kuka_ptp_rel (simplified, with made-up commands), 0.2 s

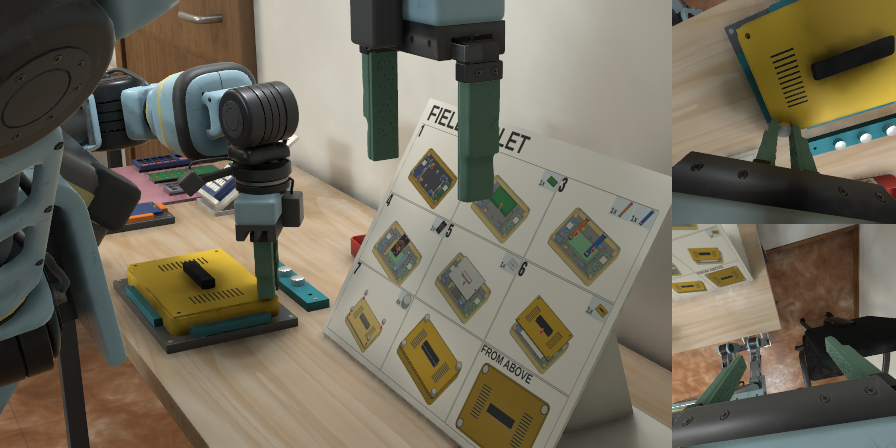R joints 45 132 18 103 138 -103 22, 365 -404 1102, -1 -1 -100, 0 -100 1, 110. L joints 123 40 -81 117 91 -97 -136, 463 157 810, 0 0 -100, 53 85 0, 17. Torso joints 256. Base. Camera 21 -1011 1283, 40 87 -31, 90 -43 -3

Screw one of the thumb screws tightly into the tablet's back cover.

L: PTP_REL {A1 -0.32, A2 -0.15, A3 0.37, A4 0.14, A5 -0.47, A6 -0.42, A7 -12.17}
L: GRIP(31.5)
